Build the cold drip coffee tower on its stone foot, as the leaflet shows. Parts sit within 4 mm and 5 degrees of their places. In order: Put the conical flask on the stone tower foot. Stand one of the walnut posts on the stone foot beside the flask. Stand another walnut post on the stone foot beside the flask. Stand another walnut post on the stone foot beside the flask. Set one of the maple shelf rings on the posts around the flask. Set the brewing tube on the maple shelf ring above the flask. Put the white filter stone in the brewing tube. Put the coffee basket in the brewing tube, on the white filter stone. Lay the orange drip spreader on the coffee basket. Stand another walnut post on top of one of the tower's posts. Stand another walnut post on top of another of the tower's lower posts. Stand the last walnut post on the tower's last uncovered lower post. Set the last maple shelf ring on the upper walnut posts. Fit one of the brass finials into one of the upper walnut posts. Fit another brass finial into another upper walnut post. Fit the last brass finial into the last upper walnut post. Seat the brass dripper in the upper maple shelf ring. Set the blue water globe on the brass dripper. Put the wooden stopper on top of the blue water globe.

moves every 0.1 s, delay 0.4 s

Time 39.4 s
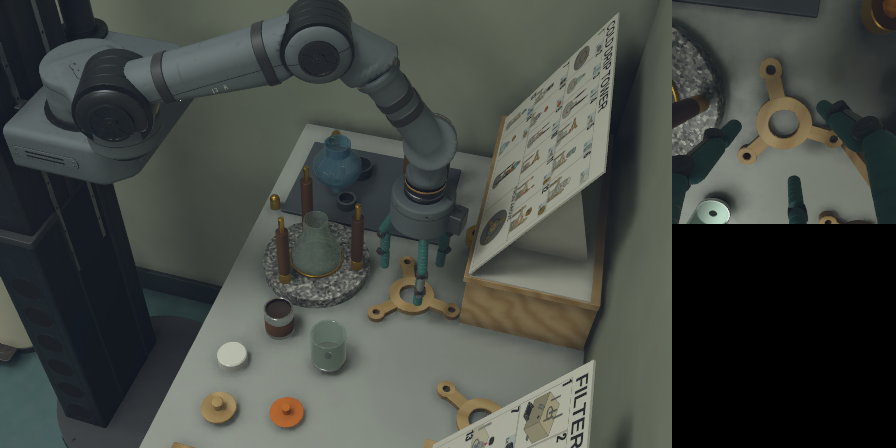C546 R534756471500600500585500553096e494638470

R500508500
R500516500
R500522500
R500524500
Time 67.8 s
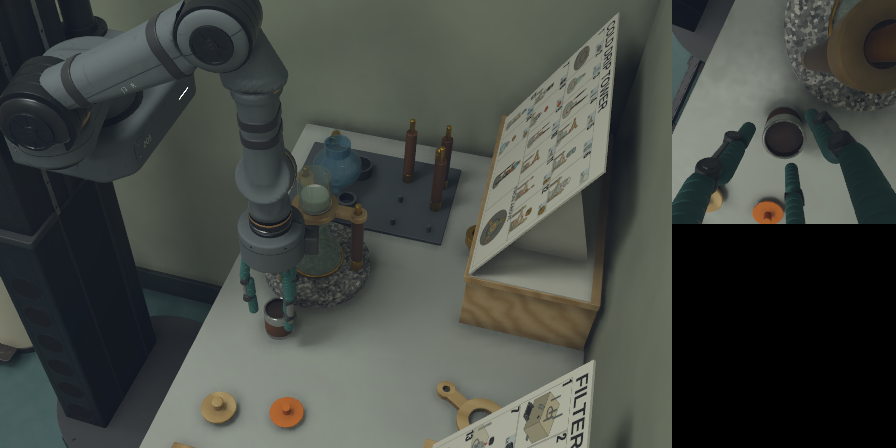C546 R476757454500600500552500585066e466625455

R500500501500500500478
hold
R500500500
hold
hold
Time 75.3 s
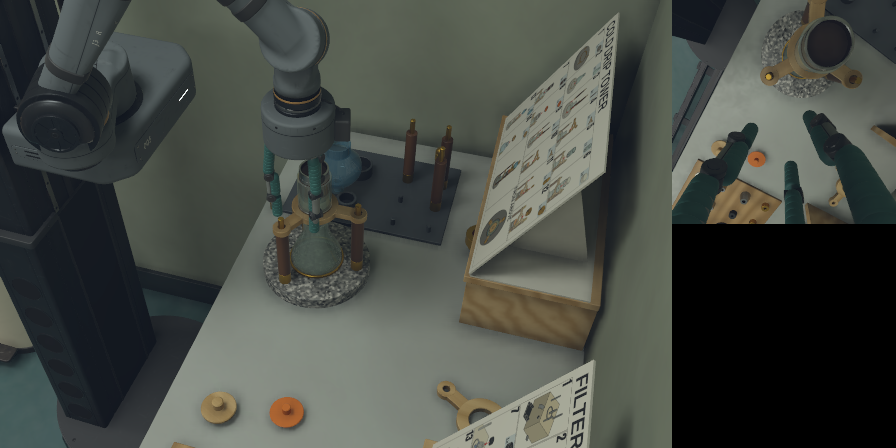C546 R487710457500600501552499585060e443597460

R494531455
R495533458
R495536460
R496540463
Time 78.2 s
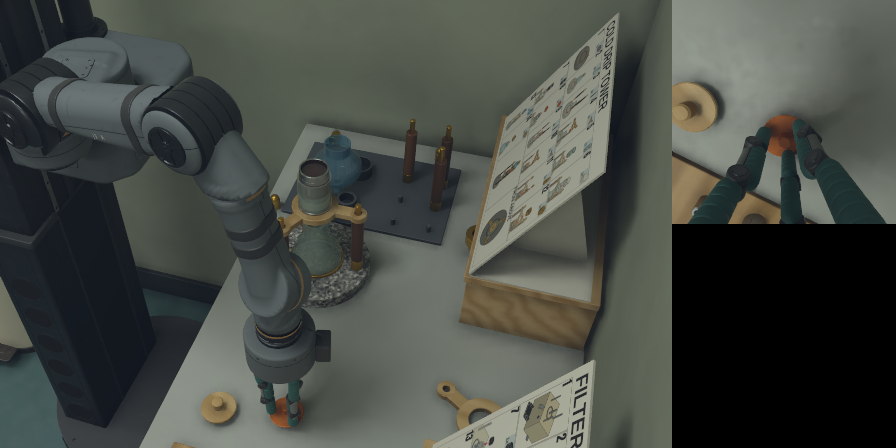C546 R480766412500600500552500585029e460638426

hold
R500497500
R500486500500500500495
R500473502500500500504
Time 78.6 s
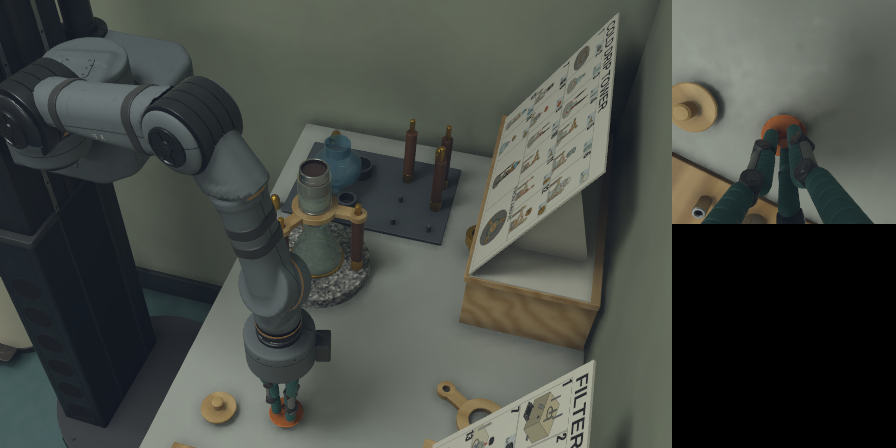C546 R480766412500600500552500585013e460638426

R501461509
R502455516
R503454523
R504457528
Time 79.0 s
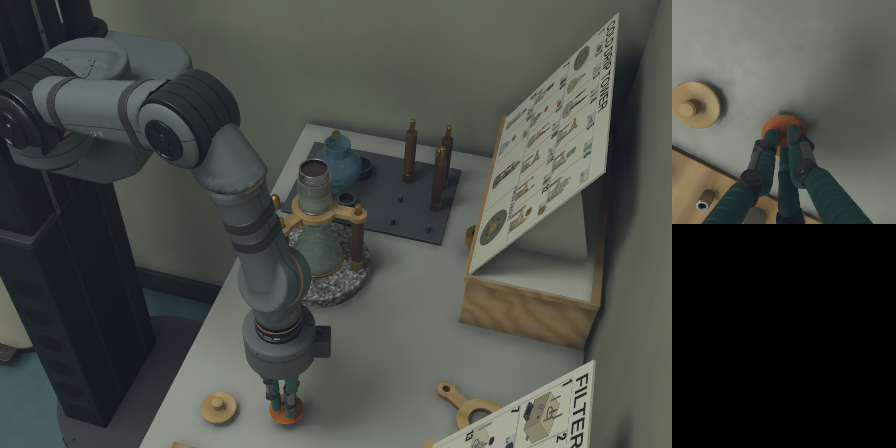C546 R481760412500600500552500585013e458633427

R504459531
R504462534e486472528
R505463536
R505465538
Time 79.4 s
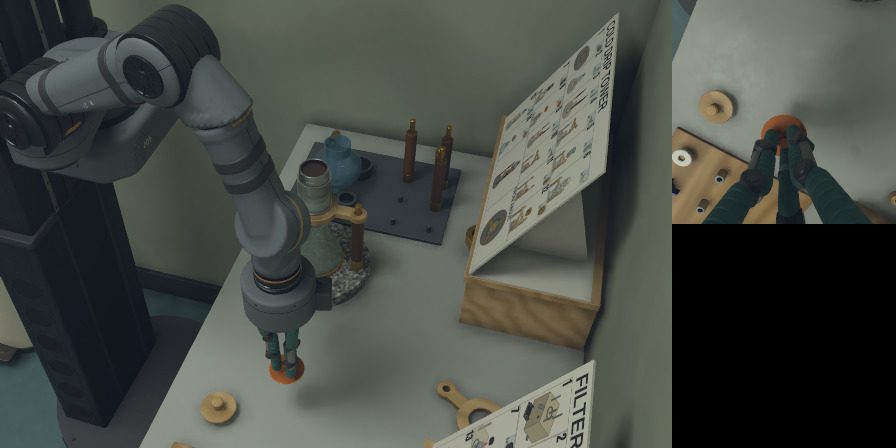C546 R482738423501600499552500585012e453616437

R506466540
R506468541
R506469542
R505471543
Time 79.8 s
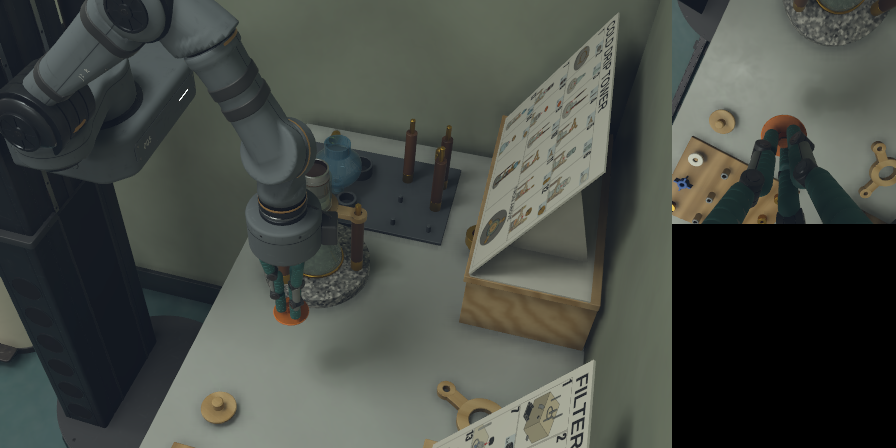C546 R484724436501600499552500585013e447605449

R506472543
R506473544
R507476546
R507478547
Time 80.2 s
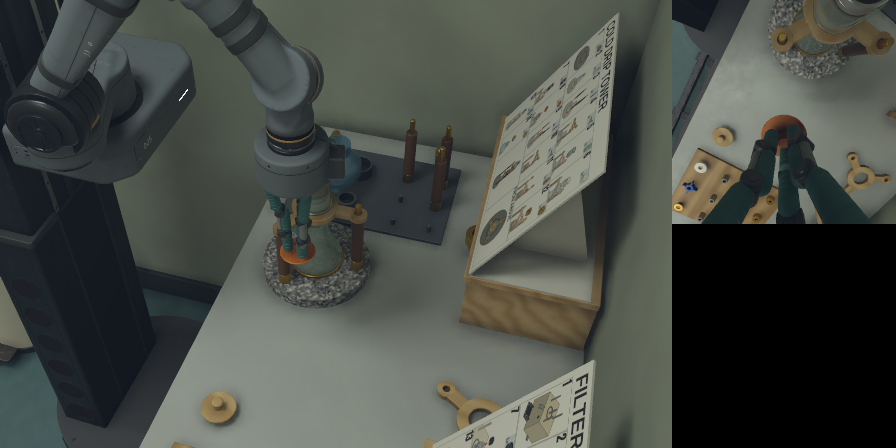C546 R486710454501600499552500585013e442597459

R507483547
R506489544
R505500534
R503509523
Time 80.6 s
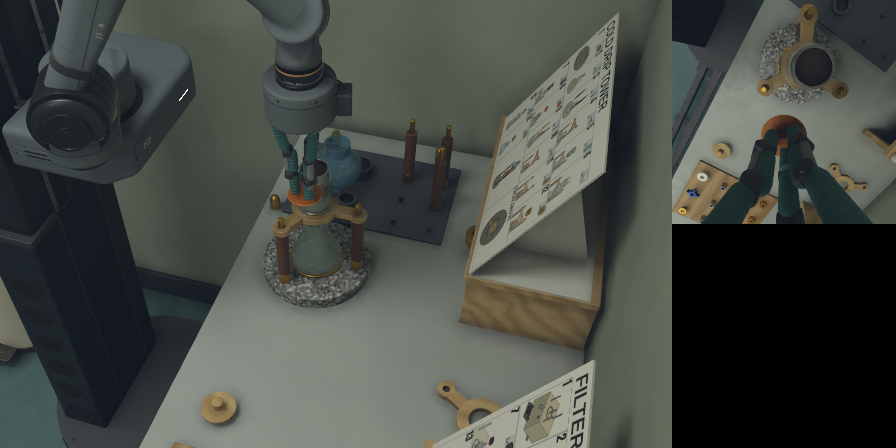C546 R489699474501600499552500585013e440593467

R501512511
R500510503
R500505500
hold
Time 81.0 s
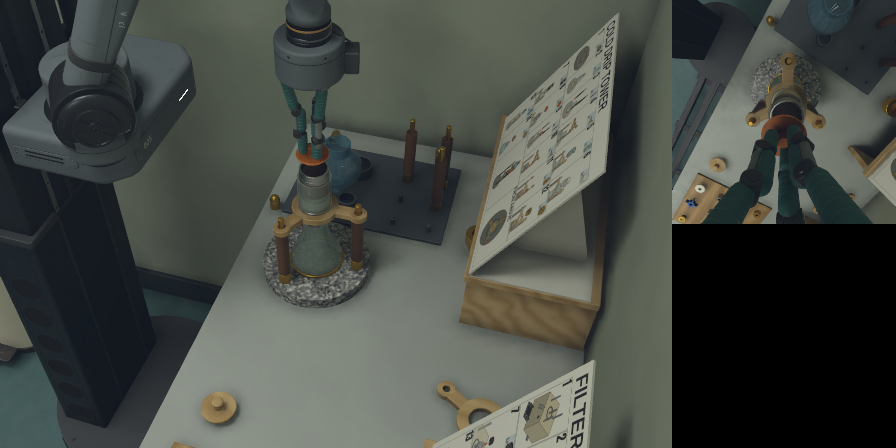C546 R492699489500600499552501585012e444593474

hold
R500502500
R500504499
R500505499
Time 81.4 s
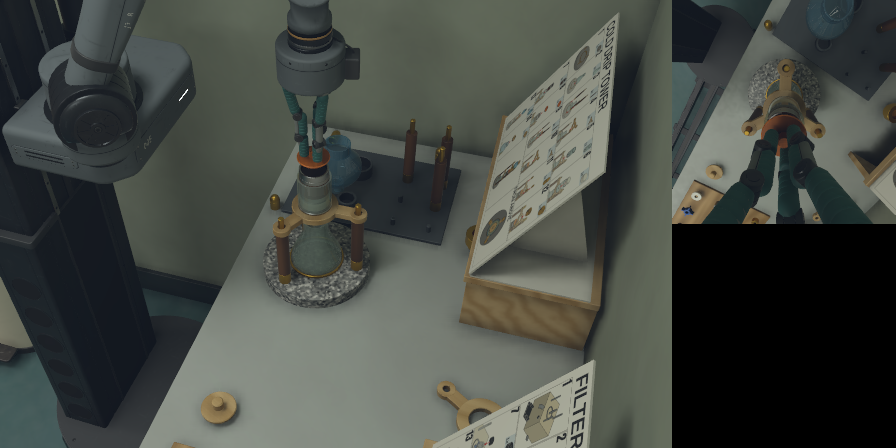C546 R492701490500600500552500585013e445594474

R500506500
R500506500
R500505500
R500505500
R500506500
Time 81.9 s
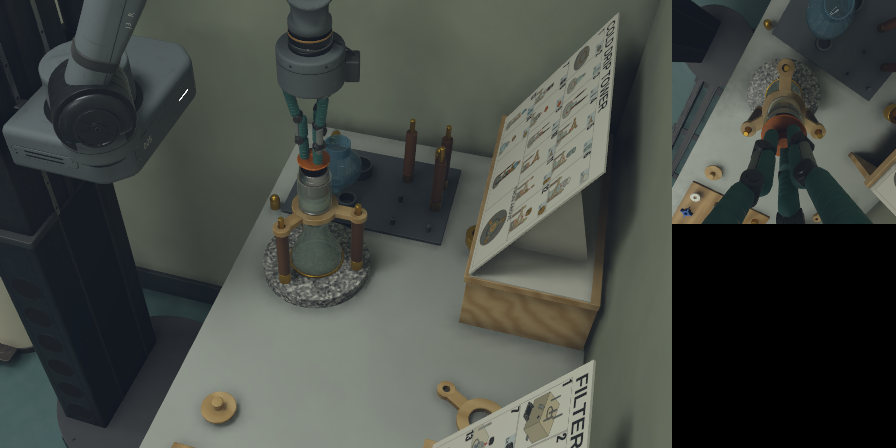C546 R492703489500600500552500585013e446594475

R500505500
R500503500
hold
hold
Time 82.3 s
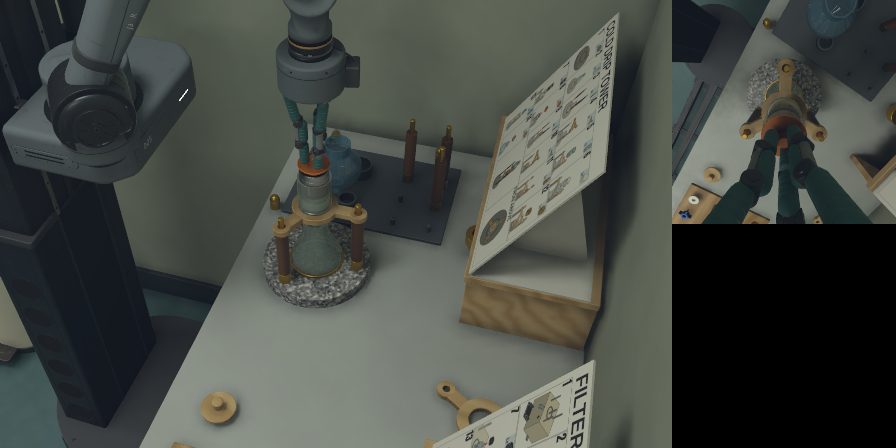C546 R492705490500600500552500585013e448595475

R500500500500500500511
hold
hold
hold
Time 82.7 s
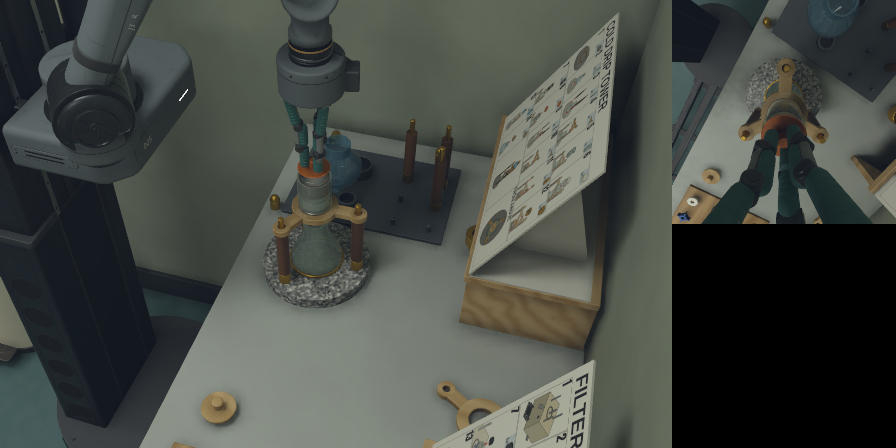C546 R492707490500600500552500585012e448595475

hold
hold
R501489500500500500514
R503480502
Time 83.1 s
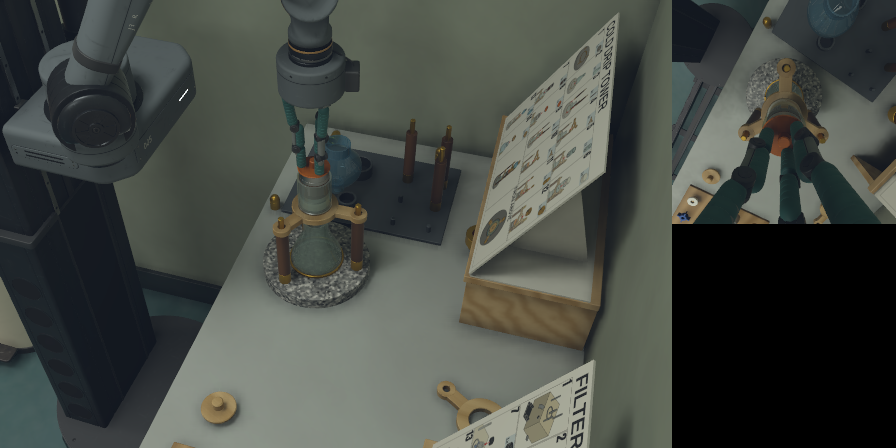C546 R492707489500600500552500585024e448595475

R512482508
R524490515
R536498523e530513515
R543504527
R544508528
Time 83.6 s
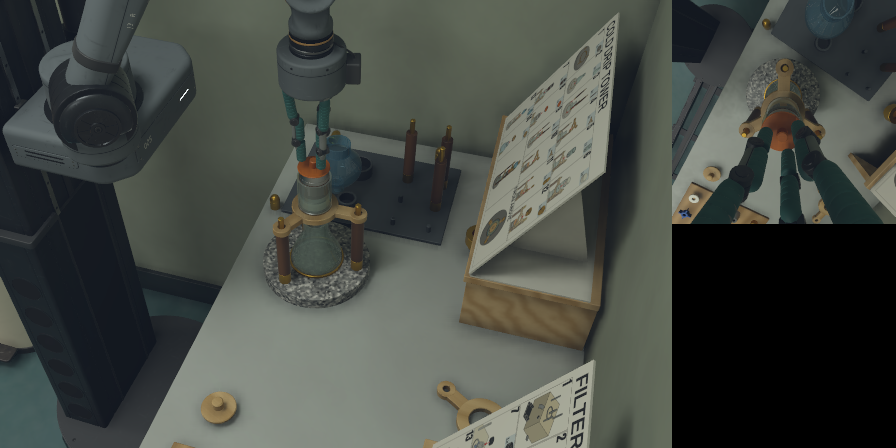C546 R493701490501600500552500585034e447594475

R545511528
R545513528
R544515528
R544517528
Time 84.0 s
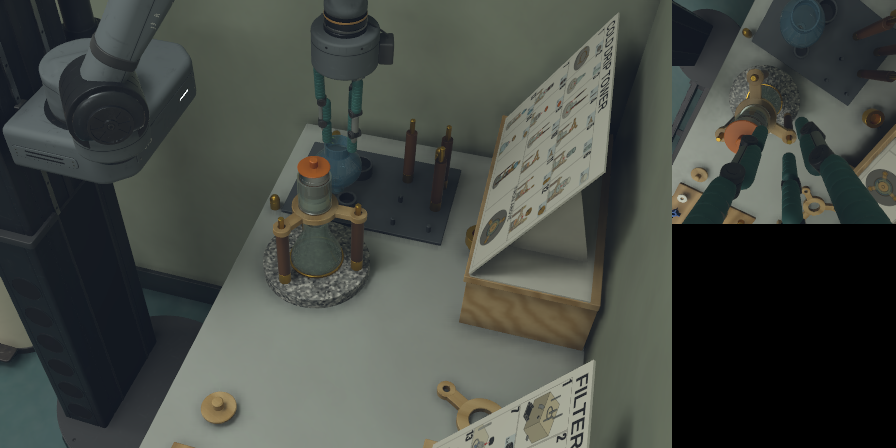C546 R508701500499600500552500585038e462600483

R544519528
R543522527
R540526525
R532529519
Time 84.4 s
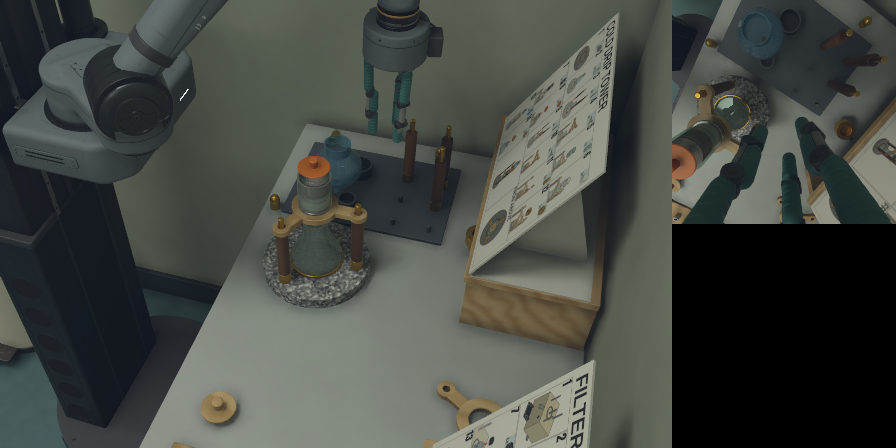C546 R530707513499600500552501585038e480611494

R522529513
R512521507
R504512502
hold
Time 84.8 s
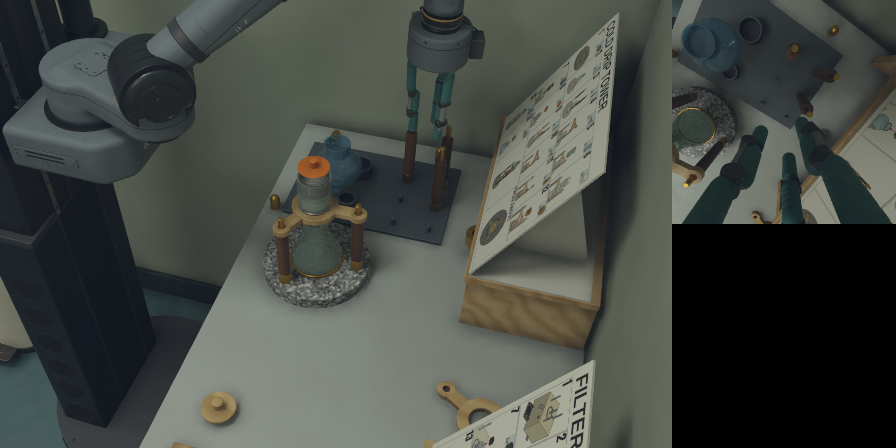C546 R546718524498600500552501585038e496624504

hold
hold
hold
R501510500
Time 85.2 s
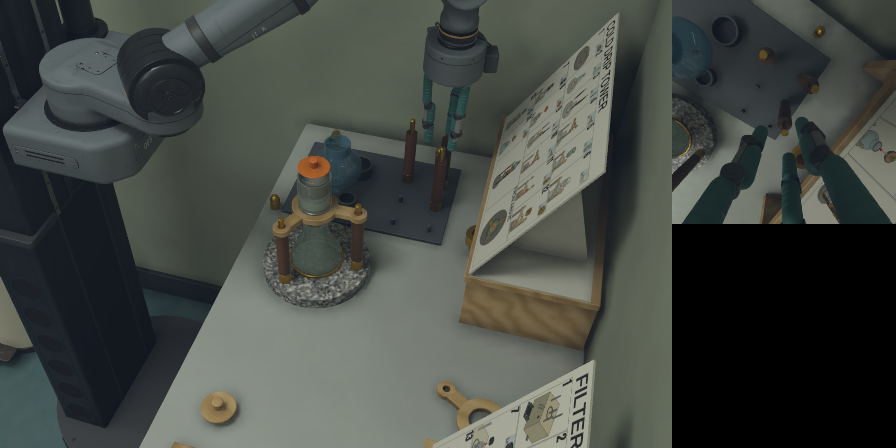C546 R549725526499600500552501585038e498629506

R501519500
R501526500
R500529500e504521500
R500531500e504522500
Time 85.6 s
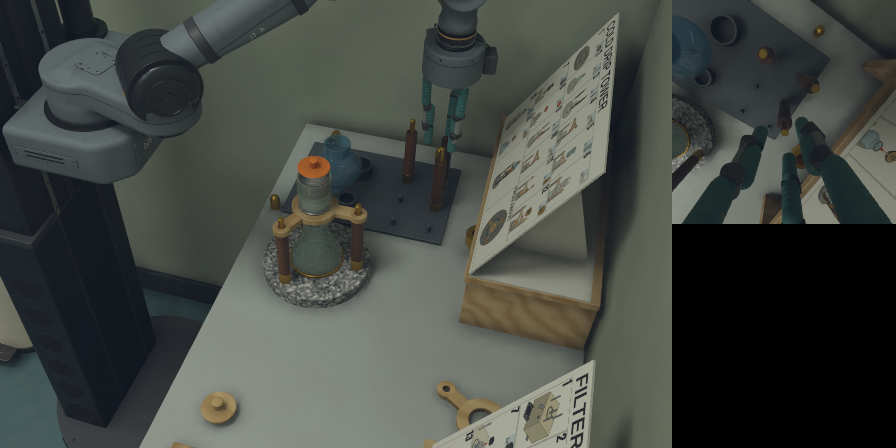C546 R549725526500600500552500585038e499629506

R500531500
R501531500
R501529500
R500523500
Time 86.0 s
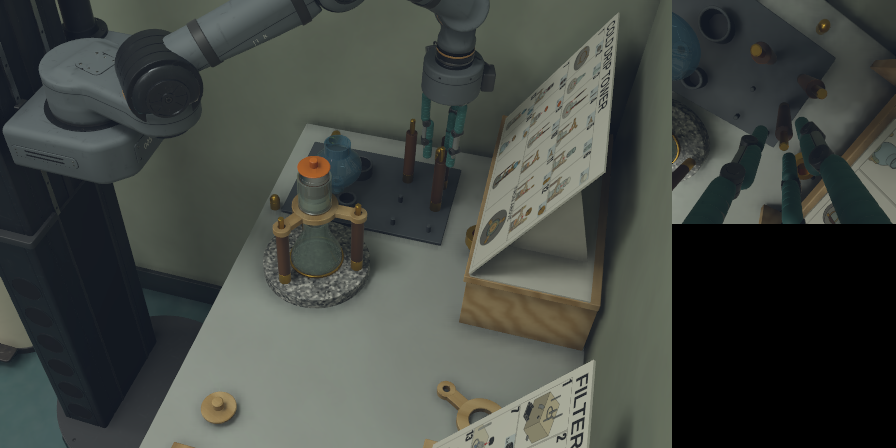C546 R549737526500600500552501585038e501638506

R500517500
R500509500
hold
hold
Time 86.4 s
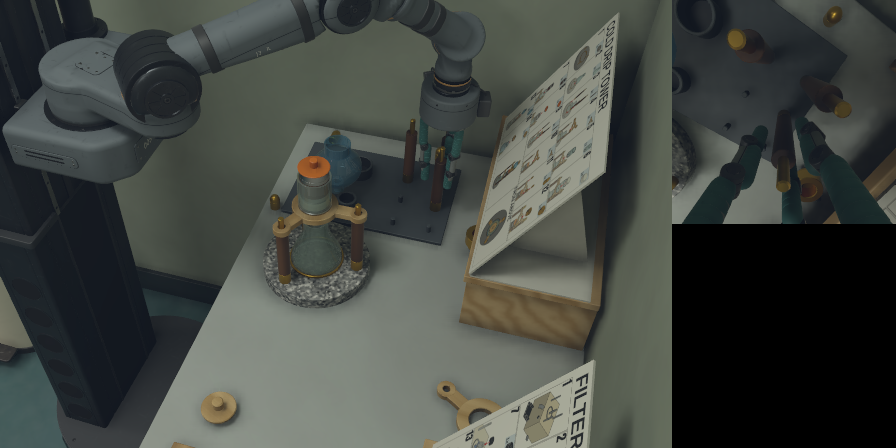C546 R550750526500600500552501585038e503645507

hold
R500500500500500500477
hold
hold
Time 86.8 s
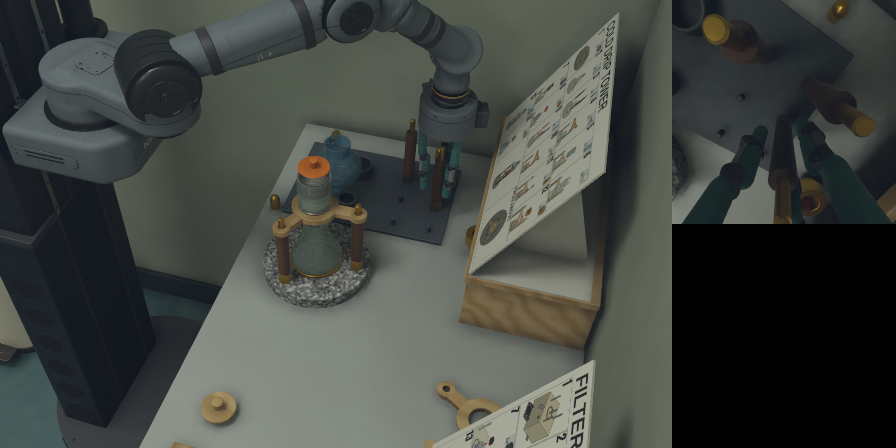C546 R550753526500600500552500585038e503647508

hold
hold
hold
hold
R500500500500500500492
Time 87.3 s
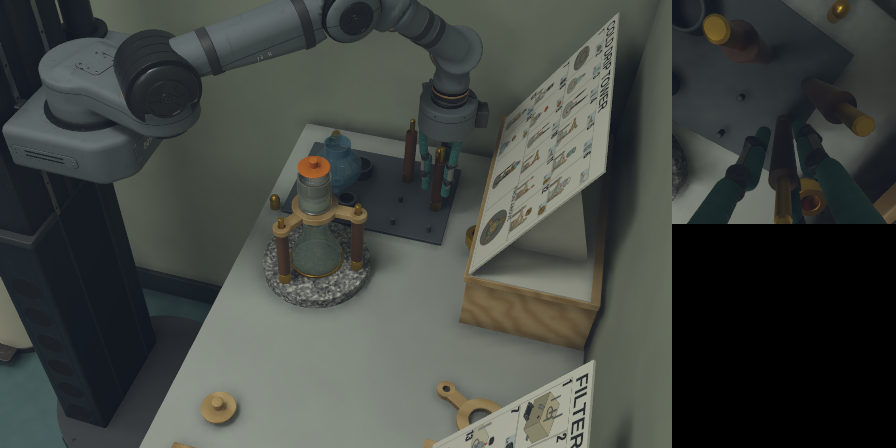C546 R550753526500600500552500585023e503647508

R500492500
R500478500
R498464498
R494454494
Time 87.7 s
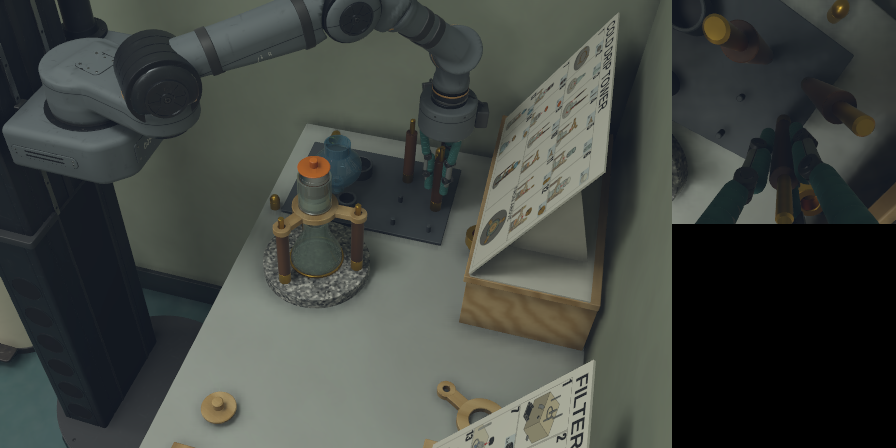C546 R550753526500600500552500585020e503647508

R489451488
R484452482
R480456478
R477458475
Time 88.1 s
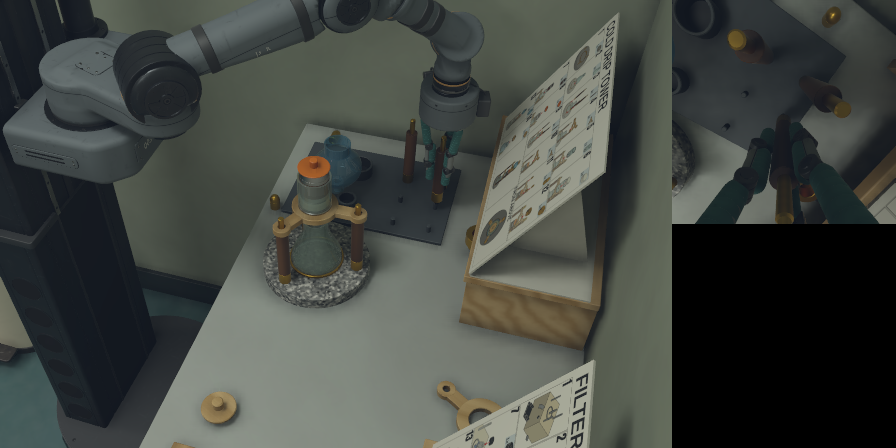C546 R549739525501600500552499585020e500636505

R474461473
R472463472
R470466471
R468468471e467477476
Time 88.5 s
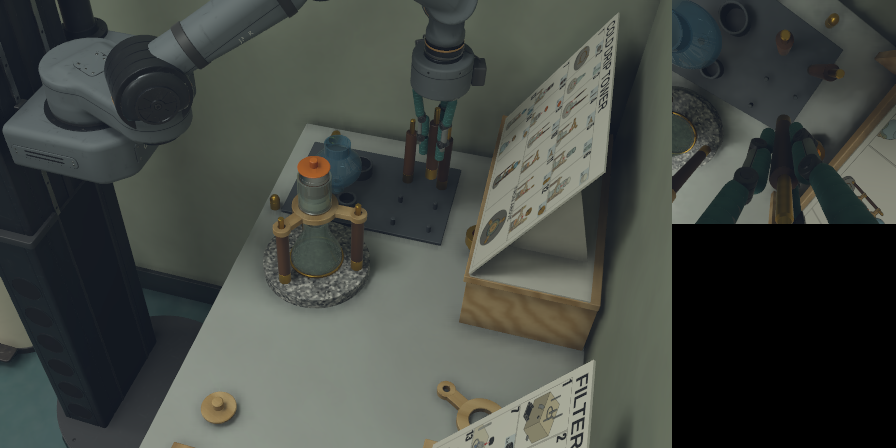C546 R542722517501600500552499585020e490620497

R466470471
R465471470
R463473471
R461476472
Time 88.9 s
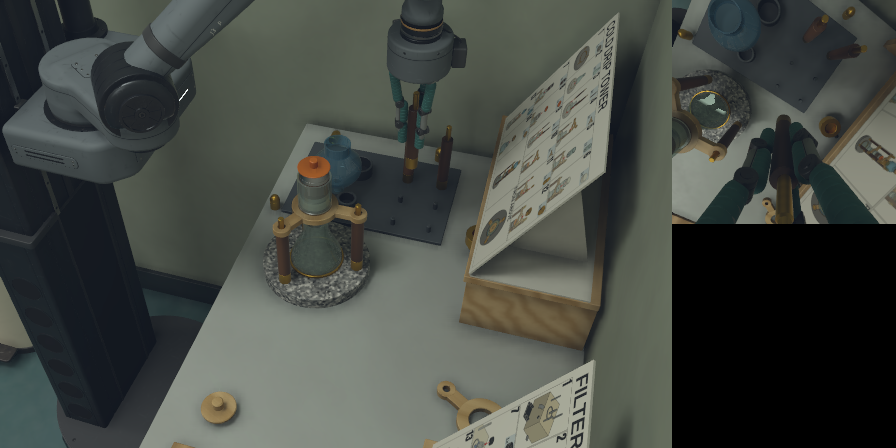C546 R530706505501600500552499585020e475608487

R458480472
R456484473
R454490476
R452498478
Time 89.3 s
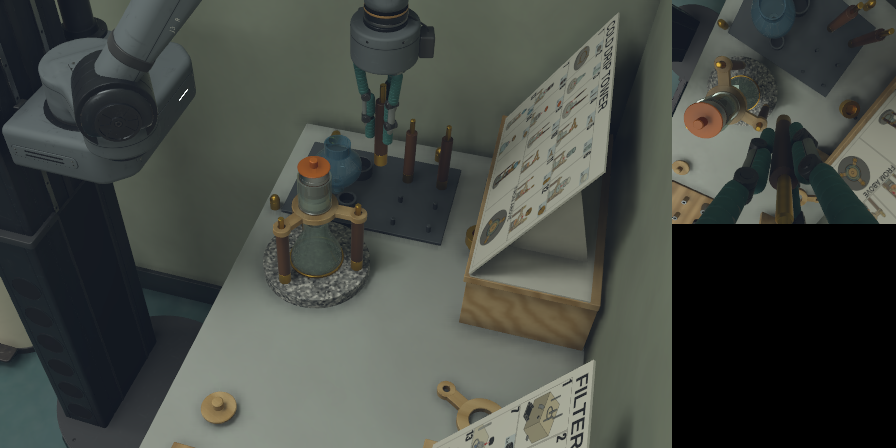C546 R515694493501600500552499585020e458598477

R453510482
R457523486
R467532491
R480536496
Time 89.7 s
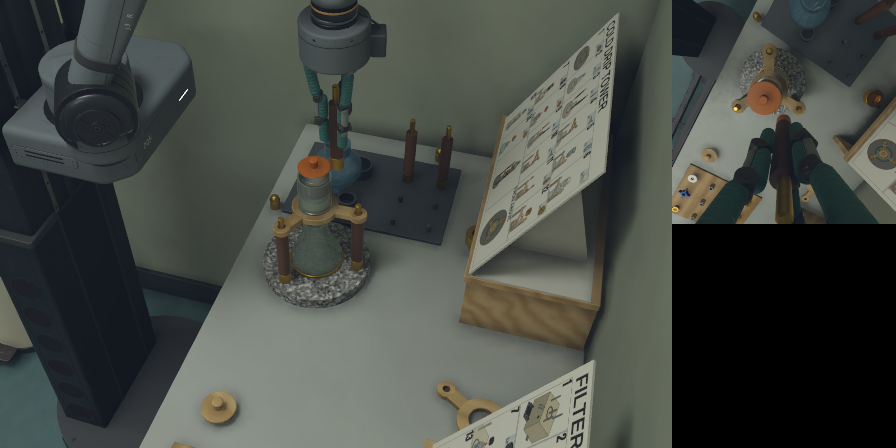C546 R493688481501600500552499585020e439591469

R491531499
R497520500
R499509500
hold
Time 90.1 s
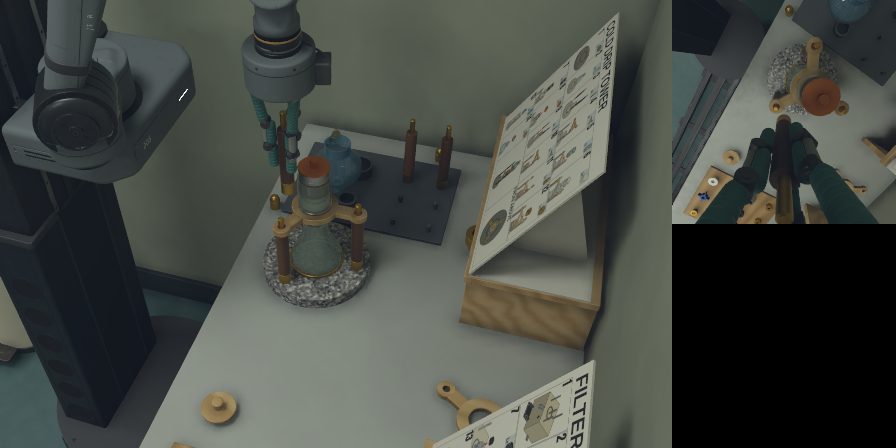C546 R478701477500600500552500585020e433591468

hold
hold
hold
R501501500
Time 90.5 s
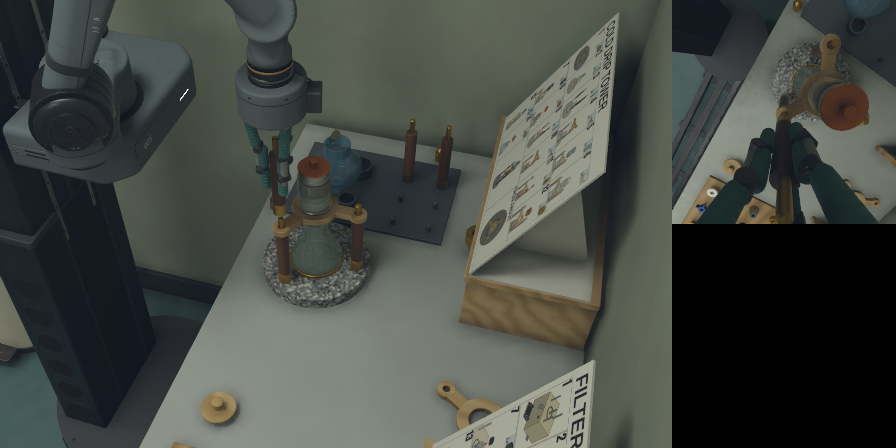C546 R478707477500600500552500585020e436592468

R500503500
R500505500
R500506500
R500506500
R500505500
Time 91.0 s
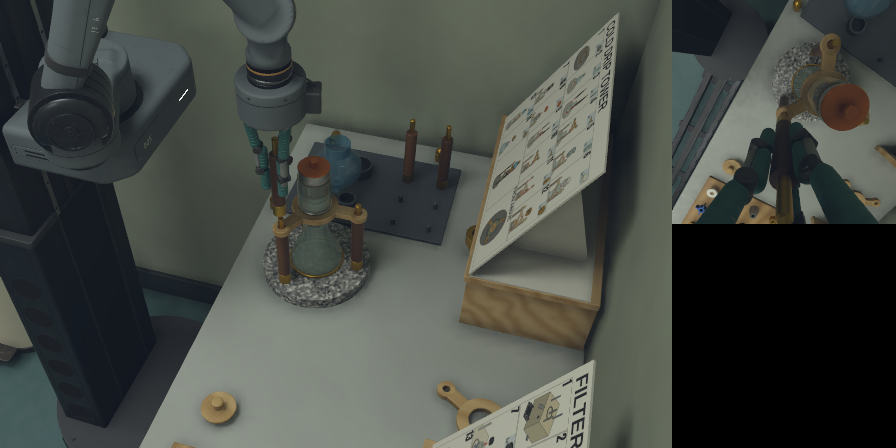C546 R478707477500600500552500585020e436592468

R500505500
R500505500
R500506500
R500506500
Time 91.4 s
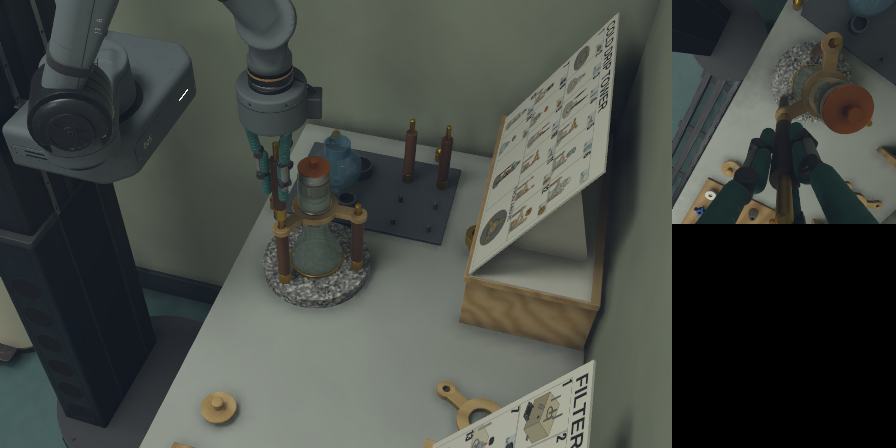C546 R478710477500600500552500585020e438593469

R500505500
R500505500
R500505500
R500503500
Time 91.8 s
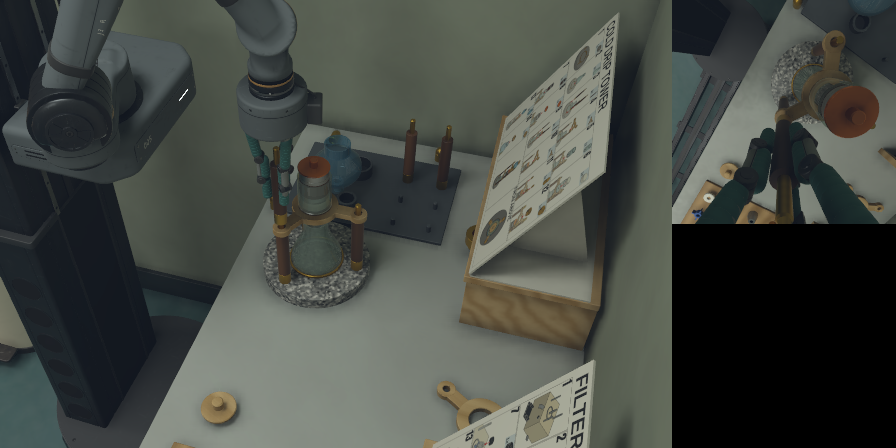C546 R478712477500600500552500585020e440594469

hold
hold
R500500500500500500511
hold
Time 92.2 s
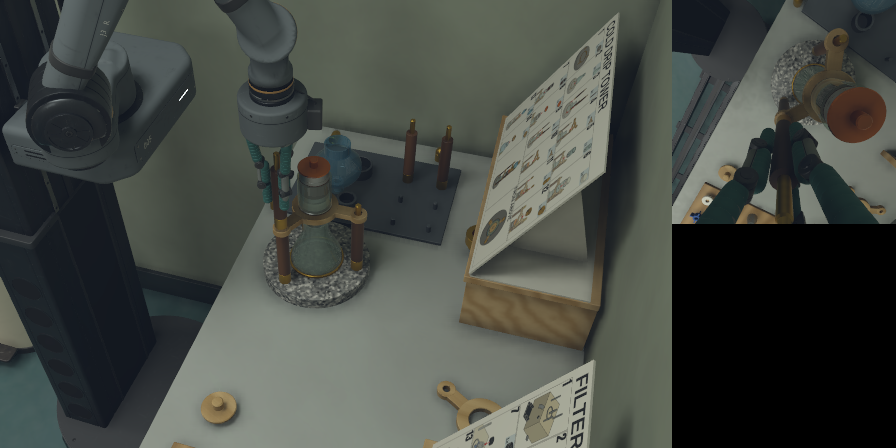C546 R478714477500600500552500585020e441595469

hold
hold
hold
hold
hold
